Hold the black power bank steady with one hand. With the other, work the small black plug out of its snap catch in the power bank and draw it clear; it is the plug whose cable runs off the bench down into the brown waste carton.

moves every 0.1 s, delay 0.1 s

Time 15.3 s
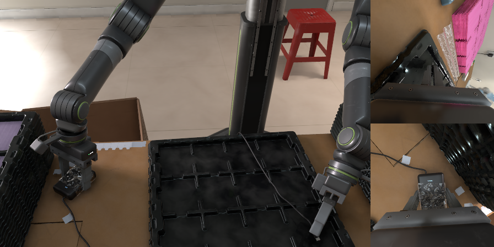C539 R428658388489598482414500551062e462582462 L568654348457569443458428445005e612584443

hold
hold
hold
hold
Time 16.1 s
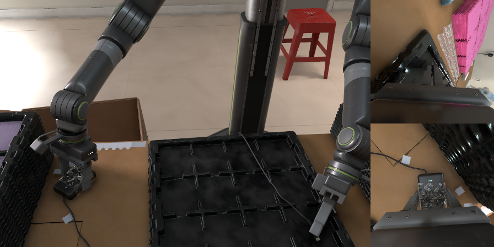C539 R428658388489598482414500551062e462582462 L568655348457569443458428445005e612584443

hold
L501498502
hold
hold
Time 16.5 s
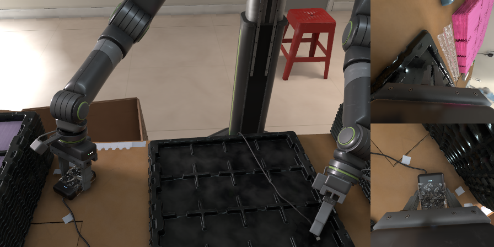C539 R428658387489598482414500551070e462582462 L568654348457569443458428445020e612584443

hold
hold
hold
R501497502 L501497503
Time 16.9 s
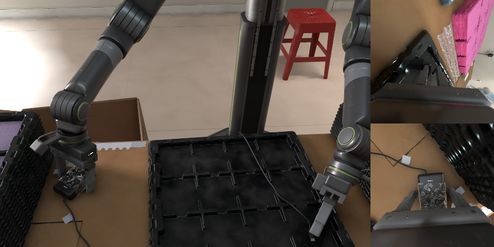C539 R428658387489598482414500551087e462582462 L568654348457569443458428445020e612584443

R502491503 L503494506
R503483504 L506488510
R504473506 L510480510
R506465508 L512473506
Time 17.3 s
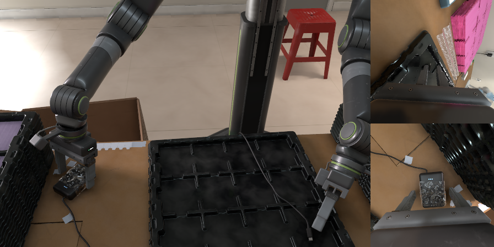C539 R429652389489598482414500551087e459582467 L571650351457570443458428445020e613591451

R508464507 L511469498
R511465505 L509468491
R512466504 L508469488
R512468504 L509472490
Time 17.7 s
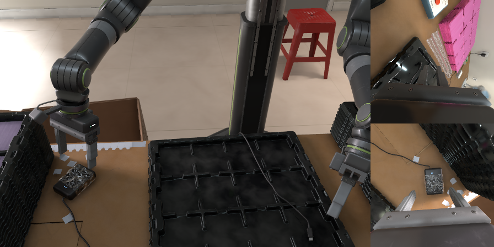C539 R433636391489598482414500551087e453578473 L575636348457570443458428445020e614591451

R511472504 L508475492
R509478504 L505479494
R505488502 L503488497
R502496501
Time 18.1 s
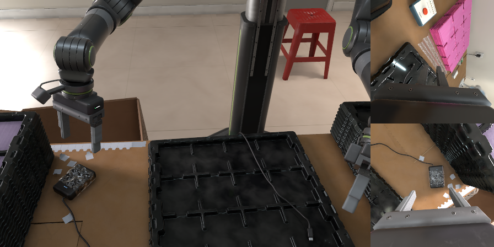C539 R436627392489598482414500551087e450576475 L577628345457570443458428445020e616589448

hold
L501499501
hold
hold
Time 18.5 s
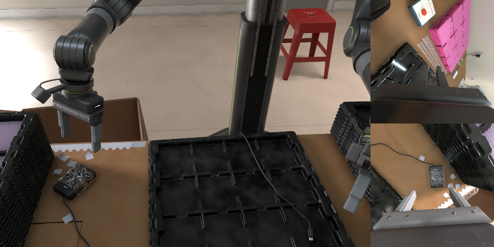C539 R436627392489598483414500551087e450576475 L577628344457570443458428445020e616589448

hold
hold
L501500501
hold
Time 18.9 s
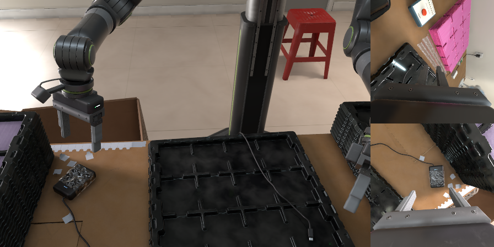C539 R436627392489598482414500551087e450576475 L577628344457570443458428445020e616589448

hold
hold
hold
hold
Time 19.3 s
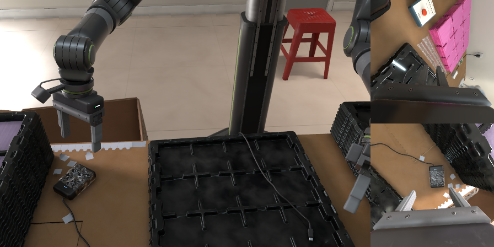C539 R436627392489598482414500551087e450576475 L577628344457569443458428445020e616589448

hold
hold
hold
hold
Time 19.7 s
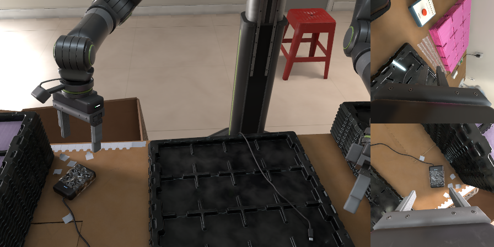C539 R436627392489598482414500551087e450576475 L577628344457569443458428445020e616589448

hold
hold
hold
hold
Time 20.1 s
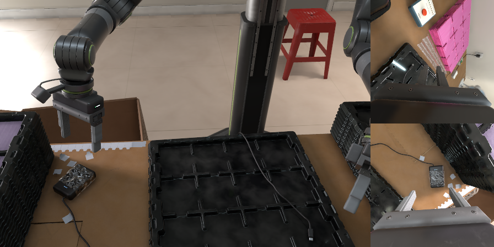C539 R436627392489598482414500551087e450576475 L577628344457569443458428445020e616589448

done
